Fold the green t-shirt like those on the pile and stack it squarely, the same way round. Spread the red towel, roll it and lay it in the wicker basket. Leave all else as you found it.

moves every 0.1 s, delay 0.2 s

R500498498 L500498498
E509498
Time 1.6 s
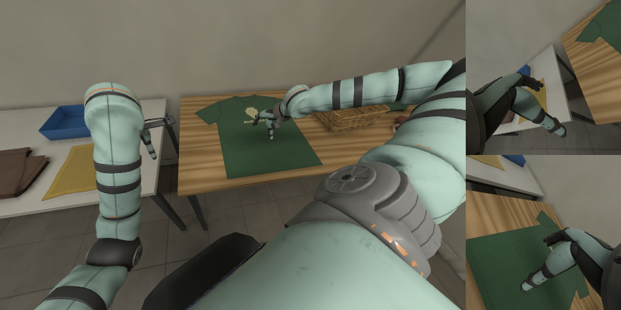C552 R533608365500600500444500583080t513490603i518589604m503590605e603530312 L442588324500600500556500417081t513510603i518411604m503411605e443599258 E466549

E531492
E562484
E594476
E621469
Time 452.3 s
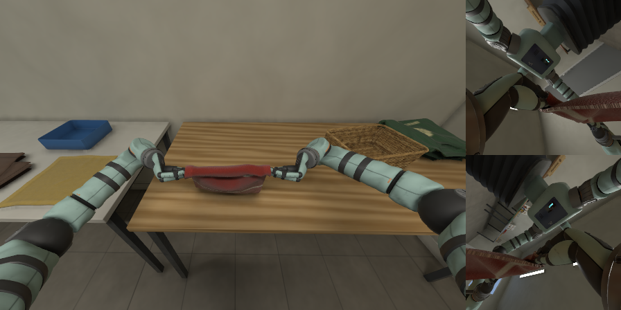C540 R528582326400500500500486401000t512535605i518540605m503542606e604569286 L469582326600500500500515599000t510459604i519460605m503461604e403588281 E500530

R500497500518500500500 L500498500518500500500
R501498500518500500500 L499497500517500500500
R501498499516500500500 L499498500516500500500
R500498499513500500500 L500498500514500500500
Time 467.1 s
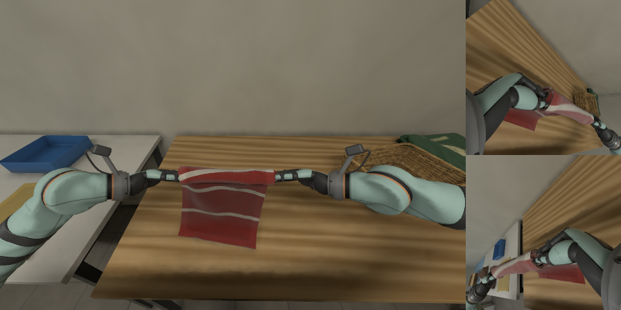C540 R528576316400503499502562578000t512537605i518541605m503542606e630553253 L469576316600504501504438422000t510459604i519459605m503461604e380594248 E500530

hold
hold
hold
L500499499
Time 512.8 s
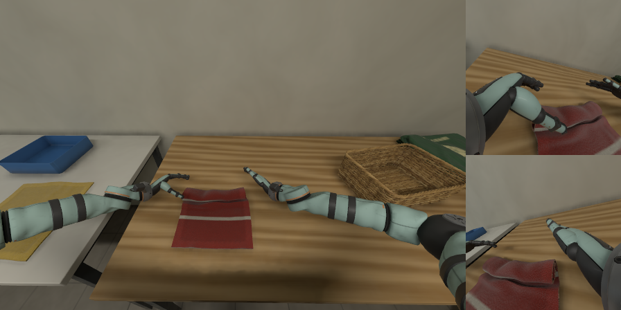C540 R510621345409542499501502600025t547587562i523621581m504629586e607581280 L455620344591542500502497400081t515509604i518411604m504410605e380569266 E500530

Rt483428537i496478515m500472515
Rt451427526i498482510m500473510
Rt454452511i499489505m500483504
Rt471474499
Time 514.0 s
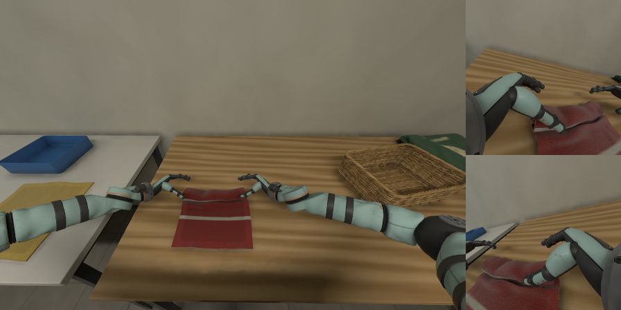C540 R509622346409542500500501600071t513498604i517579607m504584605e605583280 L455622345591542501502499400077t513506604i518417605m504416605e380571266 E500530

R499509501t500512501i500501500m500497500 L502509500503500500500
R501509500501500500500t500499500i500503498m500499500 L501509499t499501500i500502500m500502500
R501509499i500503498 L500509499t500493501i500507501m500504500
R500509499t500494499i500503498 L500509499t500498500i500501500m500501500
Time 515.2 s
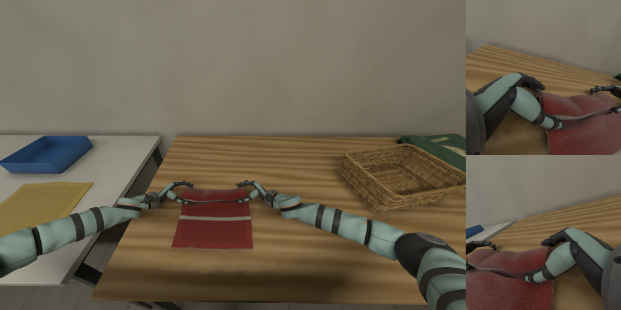C540 R508633347409542502501497600064t513502605i517579607m504578605e601595277 L456634346591542504502504400068t513501605i518420605m504420605e384584265 E500530

Ri500503498
Rt500503500i500501498m500497500 Lt500498500i500504500m500503500
Rt500509500i501505499m500492500 Lt500492500i500510500m500509500
Rt500511500i501507498m500488500 Lt500489500i500513500m500512500
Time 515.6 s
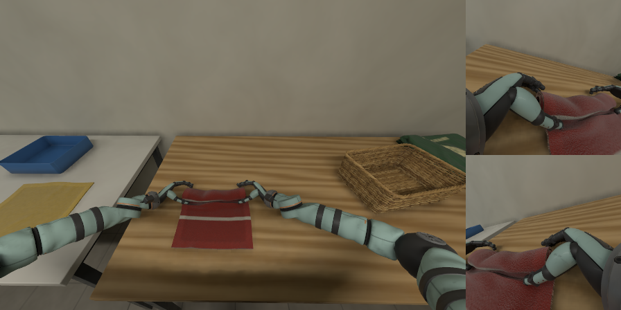C540 R508633347409542502501497600069t513498605i517579607m504580605e601595277 L456634346591542504502504400068t513501605i518420605m504420605e384584265 E500530

Rt500511500m500488500 Lt500489500i500513500m500512500
Rt500510500m500488500 Lt500490500i500511500m500512500
Rt500510500m500495500 Lt500490500i500505500m500505500
Rt500504500m500495500 Lt499497500i500504500m500505500
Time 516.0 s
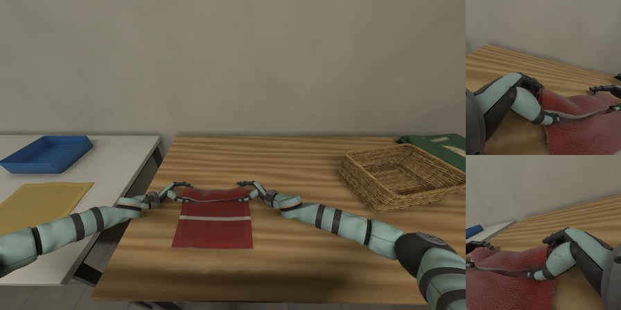C540 R508633347409542502501497600053t513510605i518585606m504567605e601595277 L456634346591542504502504400043t513490605i518435605m504433605e384584265 E500530

Rt500502500 Lt499497500
Rt500503500m500497500 Lt500495499i500504500
Rt500505499i500498501 Lt501480495i500512497m500506498
Rt501519495i499488502m500494498 Lt503469489i499519494m500511497
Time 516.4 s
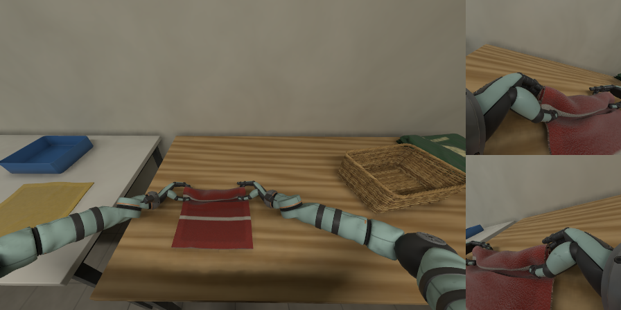C540 R508633347409542502501497600044t513516605i518585606m504561605e601595277 L456634346591542504502504400032t513484605i518440605m504439605e384584265 E500530

Rt503530488i499478502m500489496 Lt502478493i499514496m500509498
Rt503530487i499477500m500488496 Lt500492498i500506499m500505500
Ri500483498m500489497 Lt500497499i500504499m500502500
Rt501518492i500485495m500485496 L500498499t500499500i500504500m500502500
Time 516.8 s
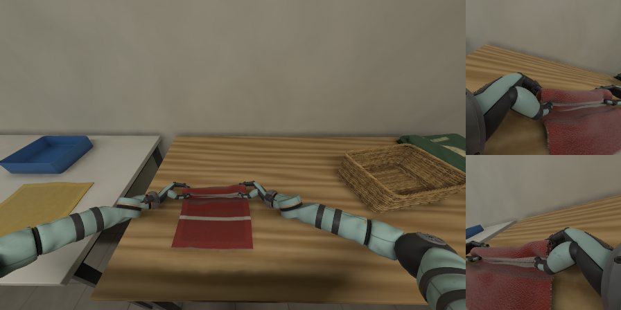C540 R508633347409542502501497600013t515536599i517568608m504556604e601595277 L456633346591542504502504400009t514469602i517449604m504446604e384584265 E500530

R501498499t501515495i500490496m501483497 Lt499500500i500503500
R501497499t500509499i500497498m501485498 Lt499501501i500502500m500501500
Rt499503500i500501499m501487497 Lt499501501
R500498499t498502500i500501499m500488496 Li500501500
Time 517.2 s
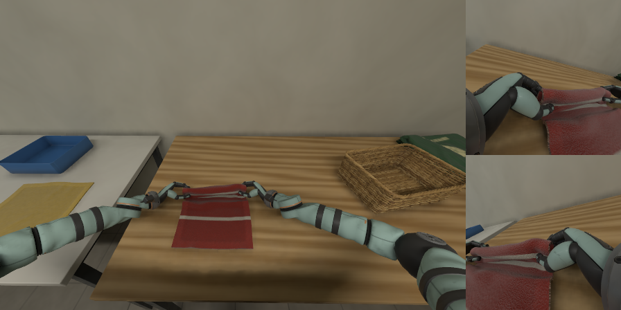C540 R508633347409542502501497600006t515539600i517561606m503554606e601595277 L456633346591542504502504400011t514472603i518448605m504447604e384584265 E500530

R500498499t498501501i500502500 L501497499t499501500
Rt498500501i500502500m501490497
Rt498499501i500503500 Li500501500
hold
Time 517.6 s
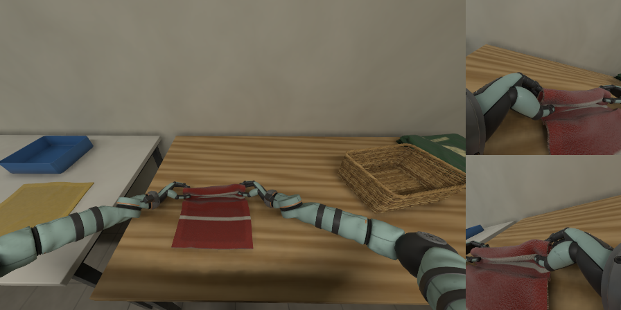C540 R508633347409542502501497600010t515536603i517565605m502552607e601594277 L456633346591542504502504400014t513474604i518448605m504447605e384584265 E500530

R500498499t497500500 L500498499
Rt497500500i501501500
Ri501501500m500493497 Lt500500501m500500501
R501498499t497500500
hold
Rm501495498 Lt500499500m500501500
Ri500501500
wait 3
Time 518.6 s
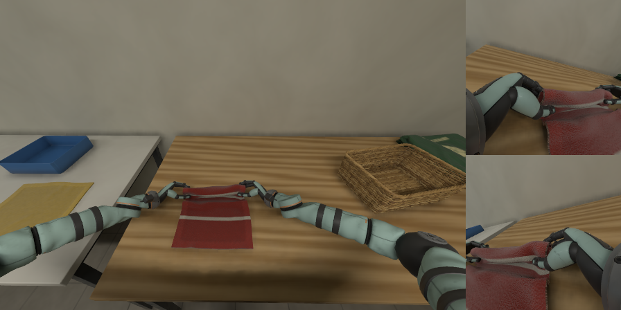C540 R508633347409542502501497600015t515531605i518569605m503549607e601594277 L456633346591542504502504400015t513475605i518448605m504448605e384583265 E500530

hold
Rt498504499i500499500m500494497 Lt500497499i500503500m500502500
Rt499514495i499492500m501491496 Lt501486496i500509497m500505498
Rt501525489i499484498m501487494 Lt502475489i499517493m500509496
Rt503534480i499478495m501483491 Lt504467482i499522489m500512494
Rm501482491 Lt504469483
Rt503532481i500486496m500481491
Lt504470484i500521490
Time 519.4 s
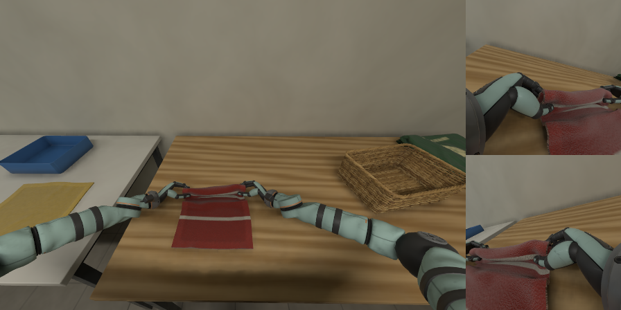C540 R508633347409542502501497600006t515535604i517558604m504549607e601594277 L456633346591542504502504400006t513470603i517452604m504451604e384583265 E500530

Ri500486496 Li500522490m501510496
Rt502532481m500479490 Lt504469483
Ri499485495 Li499522489m501511495
Li499523489m500511495
Rt502532480m501479489
Lt504468483
Lt504467482m500512494
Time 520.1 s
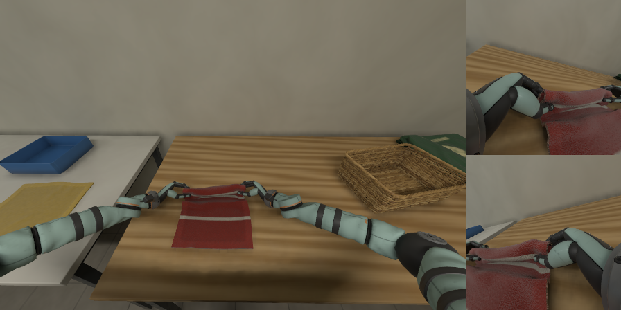C540 R508633347410542502501497600004t515537604i517558604m503549608e601594277 L456633346591542504502504400005t514470604i518453605m504452604e384583265 E500530

R500498499m502479489 Li498523488
R500496499 L501496498501500500500
R501494498501500500500 L501493498t504466482m502511495
R501489497502500501500 L501489498502500500500
R501484496502500501500 L501484498
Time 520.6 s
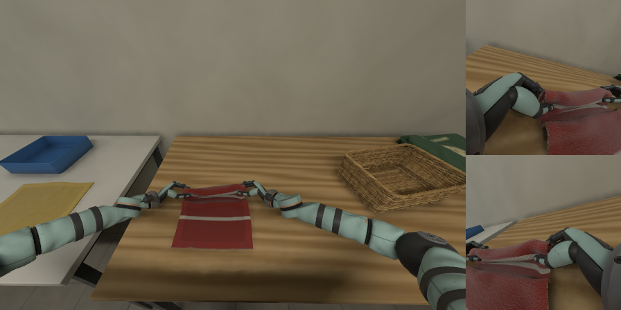C540 R508632347409542502501497600004t515537604i517558604m502549608e601594277 L456632346591542504502504400004t513470604i518453605m502453604e384583265 E500530

R501481496503500500500 L501480497503500500500m500512494
R501478496503500500500t503532480 L502477497503500500500t504466481
R502477496503500501500 L501476497503500500500i498524487
R502477497503500501500 L501477496504500500500
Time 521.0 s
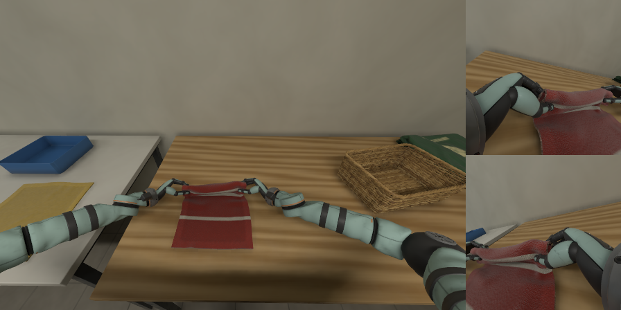C540 R508627346409542504501493600004t515537604i517558604m502549608e603592276 L457627346591542505502507400004t513470604i518453605m504453605e382581264 E500530

R503477496505499501500 L503477496506500500500
R504478495508499501500 L504478495508500499500
R505478495510500501500 L504478494509501498500
R505477495510500501500e506503493 L505478494510501499500
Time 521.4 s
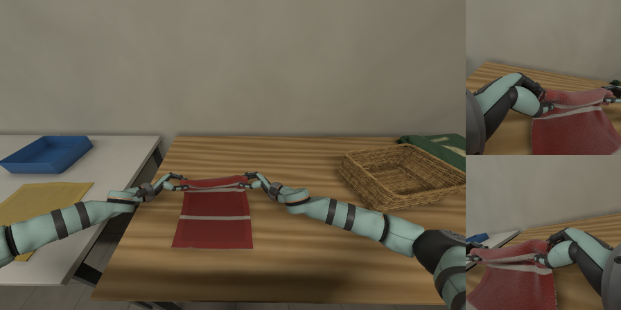C540 R509617345409541506501487599003t515537604i517558604m502549608e607589276 L457617345590542508503514401004t514470604i518453605m502453605e379578261 E500530

R504477495509500502500e505502494 L505478495510500499500
R504478495509499502500 L504478495509500498500
R505478495509499501500 L504478495509501498500
R505478494509500501500 L505477495510501499500
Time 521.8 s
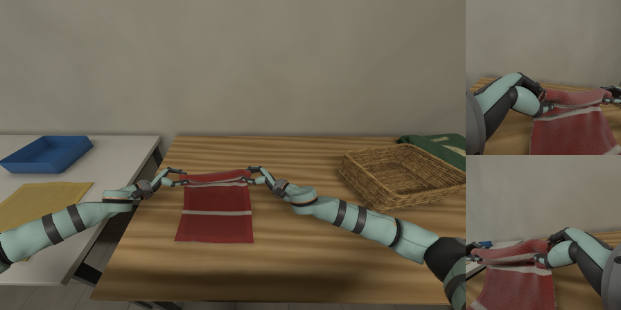C540 R511607343408538512501473596003t516538604i517558604m502549608e610590272 L459607343591539513502528404004t514469604i518453605m502453605e378582257 E500530

R505478495509500502500 L505477495510500499500
R504478495509499502500 L504478494509500498500
R504478495510499502500i500484495 L504479495510501499500
R505479495511499502500t501531481 L504479495511501499500
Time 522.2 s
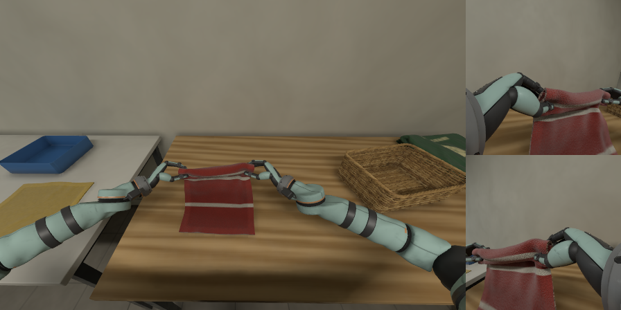C540 R513598342408535516501460592002t517538603i517558604m502548608e612592269 L461598341592535518502541409004t514469604i518453606m502453605e378585254 E500530

R504481494514499502500 L505481495513501498500
R504483494516499502500 L505483494516501498500
R505484494517499502500i501482494 L505484494518501499500
R505484494518499502500m502480490 L505485494518501499500
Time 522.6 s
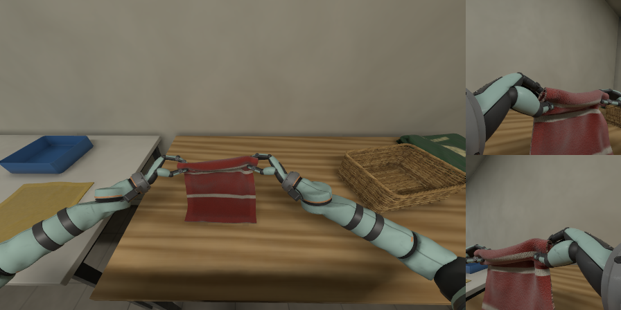C540 R515589340407530520500444583001t518540603i516559605m502547608e611596265 L463589339593530522502556417003t514469604i518453606m502454605e379590252 E500530

R504484495518499502500i500482494 L504485494518501498500
R504485495517499501500 L504484494518502498500
R505485494517499501500 L504484495517502499500
R505485494517498502500i500481494 L505484495517502499500
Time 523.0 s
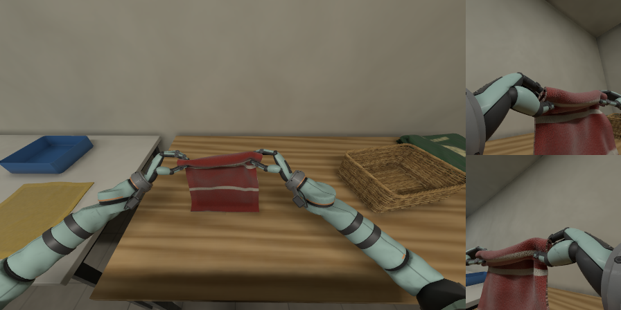C540 R517582338406521526500424565000t520541603i518559605m503545608e605608259 L465583337593522528502576435003t515469604i518452606m502454605e384599251 E500530

R504486495516498502500e479516498 L505486495516501499500
R504487496514499501500e482512500 L503488496514501499500
R503490497510499501500t498529482 L502490497510501499500
R501493497506499501500 L502493497506501500500
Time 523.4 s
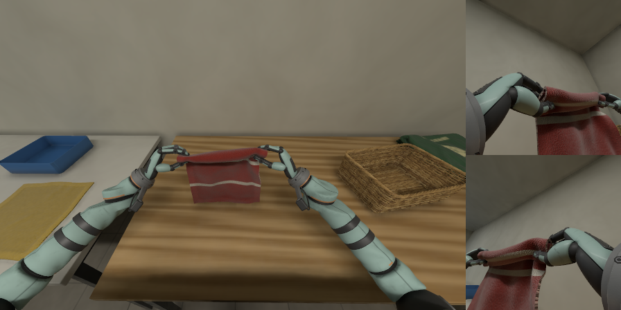C540 R519576336405513528501410544000t521541603i516560605m503543607e597615257 L467576336594513530502590456003t516469604i518452606m502454605e389604252 E500530

L501496498503500500500
hold
R501498499
hold
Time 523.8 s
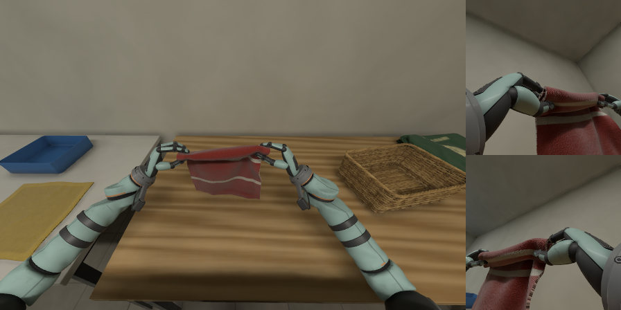C540 R520573335405509528501406534000t521543603i516560605m503543607e594617257 L467573335595509531502594466003t516469604i518452606m502454605e391605253 E500530

hold
hold
hold
Ri501480493m502484490
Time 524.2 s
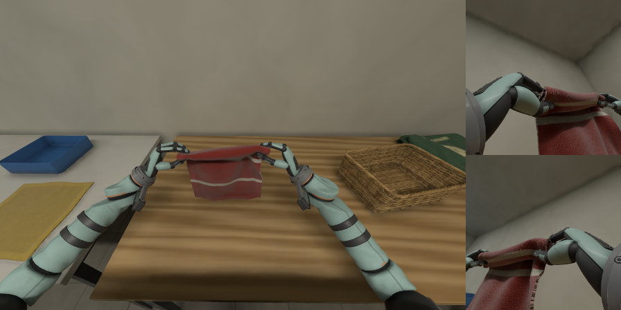C540 R520573335404509528501406534000t521543603i516560605m503543607e594617257 L467573335595509531502594466003t516469604i518452606m502454605e391605253 E500530

hold
Rt497528482
hold
Rm502487492
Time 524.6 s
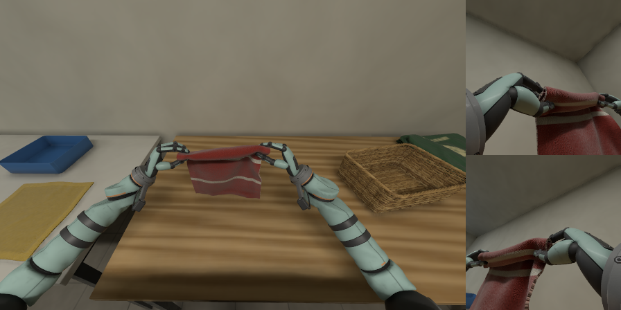C540 R520573335404509528501406534000t522543602i517560605m503541606e594617257 L467573335595509531502594466003t516469604i518452606m502454605e391605253 E500530

hold
hold
hold
Rt496528482
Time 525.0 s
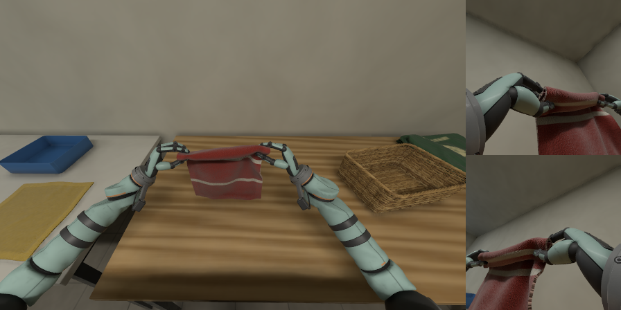C540 R520573335404509528501406534000t522543602i518561605m503540605e594617257 L467573335595509531502594466003t516469604i518452606m502454605e391605253 E500530

hold
hold
hold
hold
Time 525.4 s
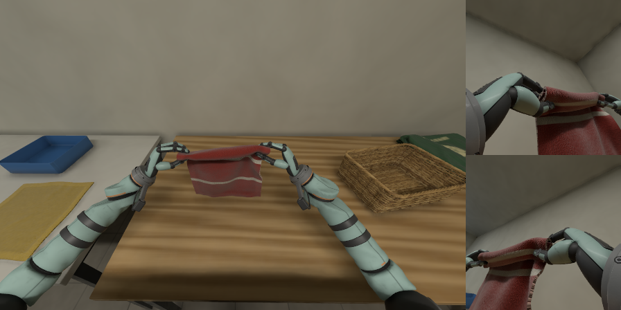C540 R520573335404509528501406534000t522544602i518561605m503540605e594617257 L467573335595509531502594466003t516469604i518452606m502454605e391605253 E500530

hold
hold
hold
hold
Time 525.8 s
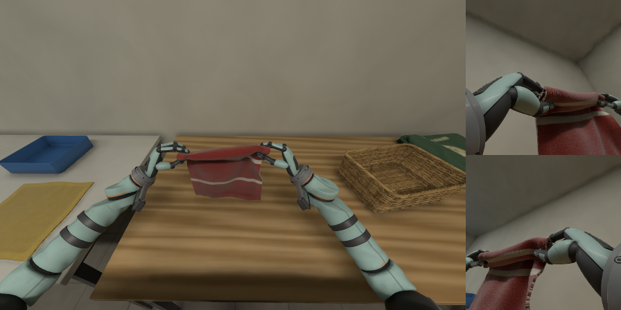C540 R520573335404509528501406534000t522544602i518561605m503540605e594617257 L467573335595509531502594466003t516469604i518452606m502454605e391605253 E500530

hold
hold
hold
hold
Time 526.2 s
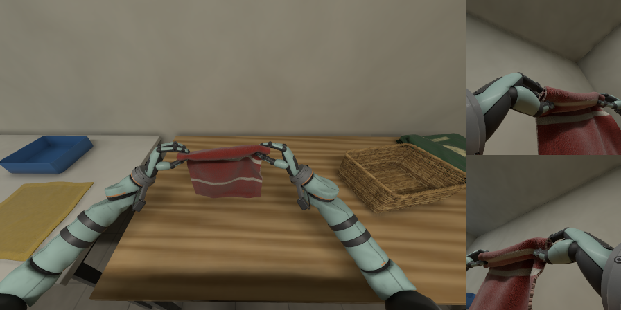C540 R520573335404509528501406534000t522544602i518561605m503540605e594617257 L467573335595509531502594466003t516469604i518452606m502454605e391605253 E500530

Re508493503
Re516487505
Re517485506
Re516485506
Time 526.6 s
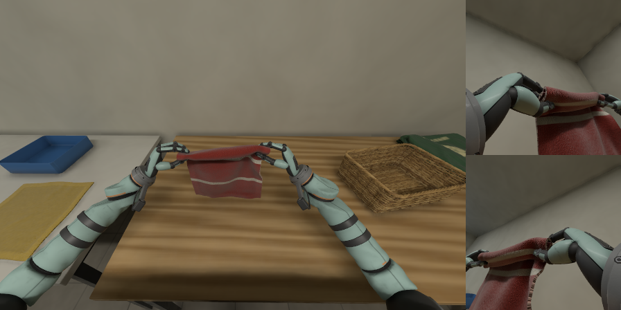C540 R520573335404509528501406534000t522544602i518561605m503540605e596615258 L467574335595509531502594466003t516469604i518452606m502454605e391605253 E500530

Re515484507
Re514484507
Re513484507
Re509487506
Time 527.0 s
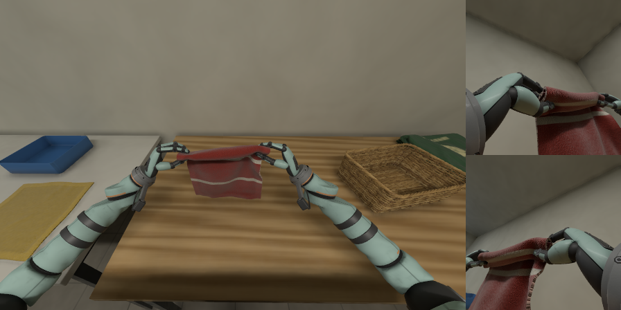C540 R520573335404509528501406534000t522544602i518561605m503540605e603609260 L467574335595509531502594466003t516469604i518452606m502454605e391605253 E500530

hold
L500498498
hold
hold
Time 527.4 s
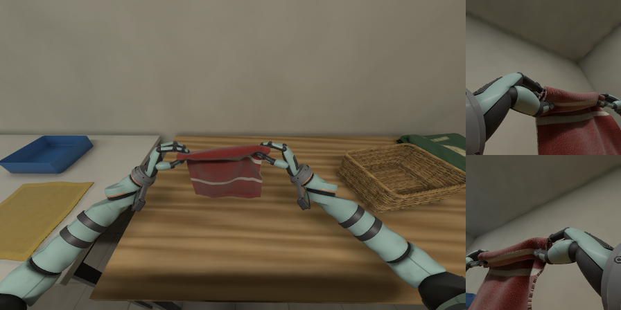C540 R520573335405509528501406534000t522544602i518561605m503540605e607604262 L467573335595509531502594466003t516469604i518452606m502454605e391605253 E500530

hold
hold
hold
R500498498502500500500 L500498499502501500500
R500498498505500500500 L500498499505501500500
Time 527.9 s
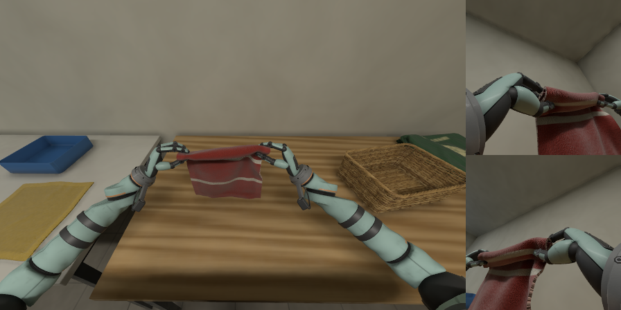C540 R520573335404509528501406534000t522544602i518561605m503540605e607604262 L467573335595509531502594466003t516469604i518452606m502454605e391605253 E500530

R501498498508500500500 L501498498509501500500
R501498497512499500500 L501498497512501500500m502511494e511508505
R501498497515499500500 L501498497515502500500
R502498497517499501500 L501497497517502500500
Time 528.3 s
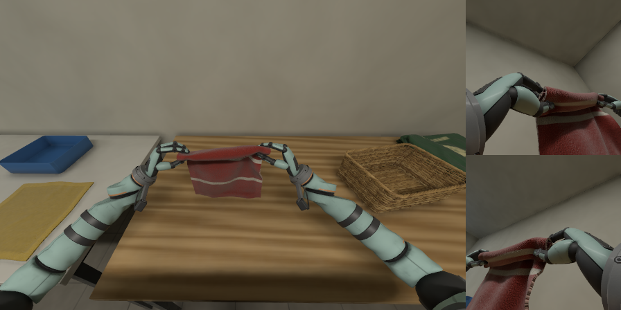C540 R520573335404507529501403525000t522544602i518561605m503540605e606604262 L467573335595506530501597476003t516469604i518452606m503454605e392606254 E500530

R502497497518498501500 L501496497518502500500i497525487
R501496497518498500500 L501497497518502500500t501467481
R501497497518498500500 L501497497518502500500
R502497497518498500500 L501497497518502501500
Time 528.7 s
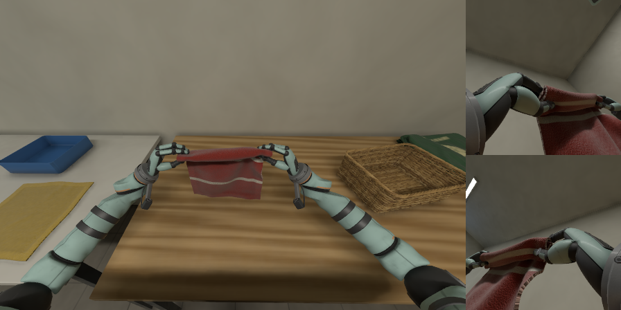C540 R520572334404499527501400499000t523544602i517561605m503539605e603605265 L468572333596499528501600501003t517468604i519452606m506454605e397608258 E500530

R502497497517498500500 L501496497518502501500
R501496497517498500500 L501496497517502501500
R501497497518499499500 L501498497517501500500
R501499497518499499500 L501499498518501500500
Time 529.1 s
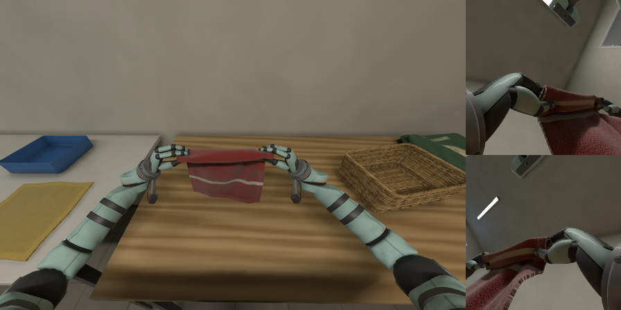C540 R521571333403492523501404472000t524545602i517561605m503538604e600604269 L468571333597492524500596528003t518468604i518452606m506454605e401608263 E500530

R501500498518499500500 L501500498518501501500
R501500498518499500500 L500500498518501501500
R501499498517499500500m501490494 L500500498518501501500
R501500498517499499500 L501499498518501501500
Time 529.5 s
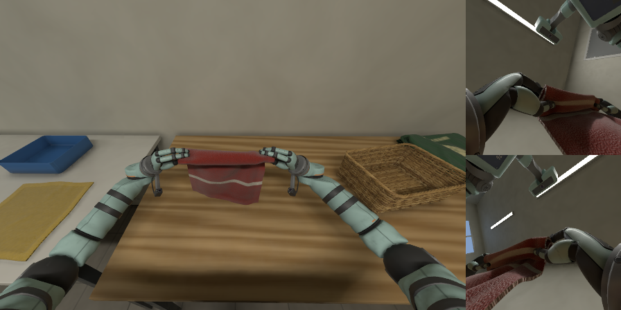C540 R521572332403486519501416446000t524545602i517561605m504537604e597602274 L469571332597487520500585553002t518468604i518452606m506455605e404605269 E500530

R502499498518499499500 L501499498518501501500
R502499498518499499500 L501500498518501501500
R501500498518499499500 L501500498518500501500
R501499498518499499500 L501499498518500501500
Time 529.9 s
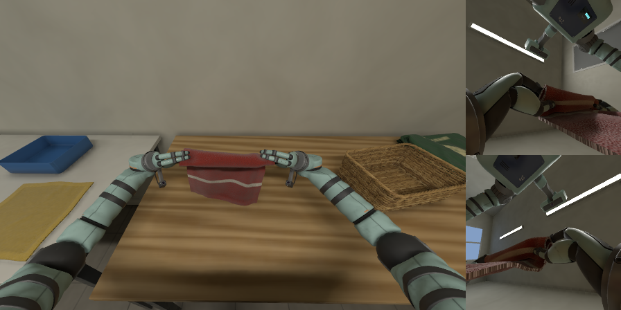C540 R522572332402483513502433426000t525546602i517561605m504536603e594598279 L469572331598483515500567575002t518468604i518452606m506455605e407601274 E500530

R501499498518500500500 L500499498518501501500
R501500497518500499500 L501499498518501502500
R502499497518499499500 L501499498518500502500
R502499498518499499500 L500499498518500501500
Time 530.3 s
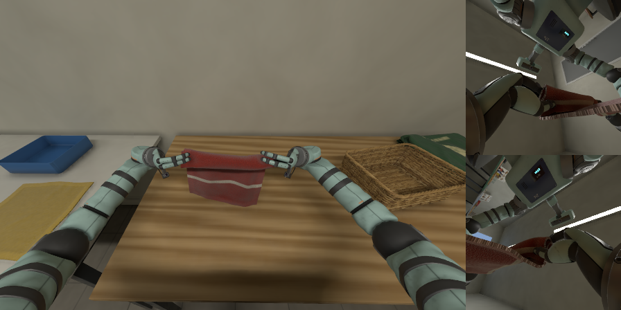C540 R522573331402480508501456410000t525546601i517561605m504535603e592594283 L469572331598481509500544590002t519468604i518452606m506455604e408596279 E500530

R501499498518500499500 L501499497518500501500
R501499497517500499500 L501499498518500501500
R501499497517500499500t492524484 L500499498518500501500
R502499498518500499500 L500499497518500502500
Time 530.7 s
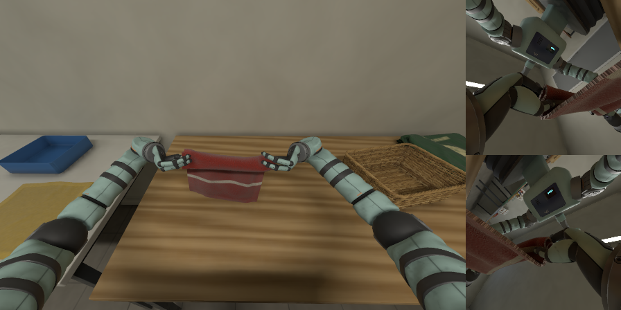C540 R523573331402480502501482402000t526547601i517560605m504534602e591589286 L470573330598481504500518598002t520468604i518452606m506455604e408591283 E500530

R502499498518500499500t492524484 L501499497518500502500
R501499497518500499500 L501500498518500501500
R501501497518500499500 L501501498518500501500
R501502498518500499500 L500502498518500501500
